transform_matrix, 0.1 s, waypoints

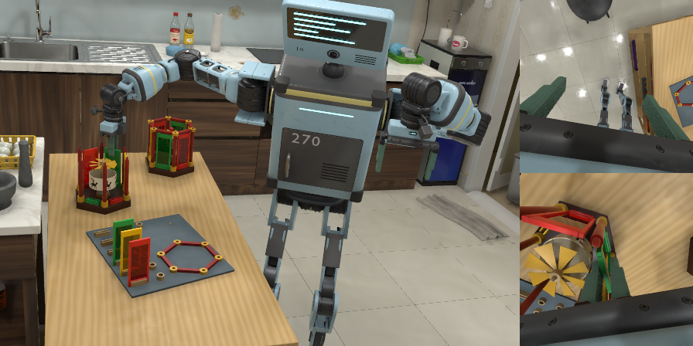R 64 -725 162, 0 0 -100, -100 8 0, 12. L 549 212 460, 0 0 -100, 0 -100 0, 110. Base. Camera 1977 6 1025, -91 -9 -41, -15 98 11
right matrix: -0.078 -0.997 -0.001 0.064 -0.997 0.078 0.000 -0.725 0.000 0.001 -1.000 0.162; gripper: 0.012
left matrix: 1.000 0.002 0.000 0.549 0.002 -1.000 0.002 0.212 0.000 -0.002 -1.000 0.460; gripper: 0.110
base: 0.000 0.000 0.000

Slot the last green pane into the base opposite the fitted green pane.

right matrix: -0.065 -0.998 -0.005 0.064 -0.998 0.065 0.000 -0.725 0.001 0.005 -1.000 0.171; gripper: 0.013
left matrix: 1.000 0.001 -0.001 0.549 0.001 -1.000 0.000 0.212 -0.001 0.000 -1.000 0.460
